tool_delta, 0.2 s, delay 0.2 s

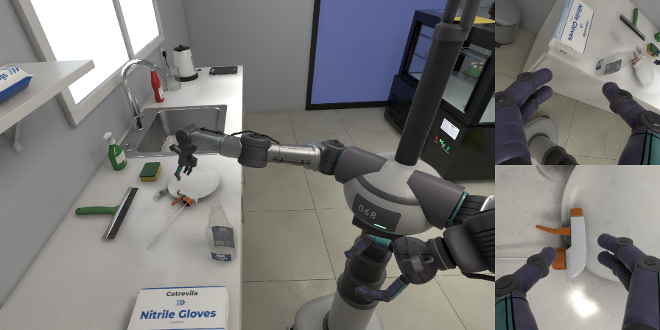R -251 586 756, -30 95 8, 46 7 88, 30, tips 0 -21 96, 8 20 97, -8 20 97. L 141 362 229, -76 62 19, -18 -49 86, 37, tips 0 25 96, 8 -24 97, -8 -24 97. Camera 698, -3 59 81, 100 5 0

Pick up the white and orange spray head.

R498500508500500500501t500500500i500500499m500500499 L495496505500500500501t500500500i500500500m500500500
